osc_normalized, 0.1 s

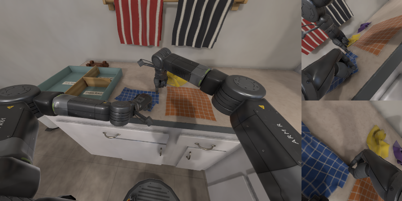R 578 43 32, -34 1 -94, 94 -1 -34, 0, tips 15 43 123, 17 55 124, 6 45 63, -10 43 56, -22 42 51. L 459 73 16, 39 -15 -91, -85 33 -42, 0, tips 8 -46 121, 19 -43 123, 6 -44 74, -10 -40 66, -21 -39 59. Base. Head 8 42. Camera 94 13 427, 71 10 -70, 14 -99 0

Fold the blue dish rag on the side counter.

[0.000, 0.000, 0.000, 0.000, 0.000, 0.000, 1.00, 0.000, 0.000, 0.000, 0.000, 0.000, 0.000, 0.000, 0.000, 0.000, 0.000, 0.000, 0.000, 0.000, 0.000, 0.000, 0.000, -0.001, -0.009, 0.000, 0.000, 0.000, 1.00, 0.005, -0.010, 0.002, 0.000, 0.000, 0.000, 0.000, 0.000, 0.000, 0.000, 0.000, 0.000, 0.000, 0.000, 0.000, 0.000, 0.000, 0.000, 0.000, 0.000]
